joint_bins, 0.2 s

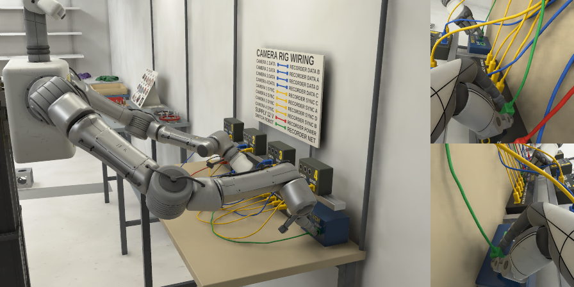R joints 37 46 -23 65 95 -55 -107, 768 -407 43, 63 0 -77, 3 100 3, 4, tips 16 36 134, 18 63 135, 7 49 67, -11 47 60. L joints 53 22 -62 74 50 -31 -44, 774 -32 43, 64 -4 -77, 2 100 -3, 3, tips 16 -37 133, 17 -64 135, 7 -49 67, -11 -46 61. Torso joints 821. Base. Camera 57 -1441 652, 35 90 -27, 93 -36 0

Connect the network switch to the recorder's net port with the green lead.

124 131 128 136 127 129 132 0 128 128 129 128 128 128 128 128 128 128 128 128 125 129 129 133 122 126 132 0 128 128 128 128 128 128 128 128 128 128 128 128 128 128 128 128
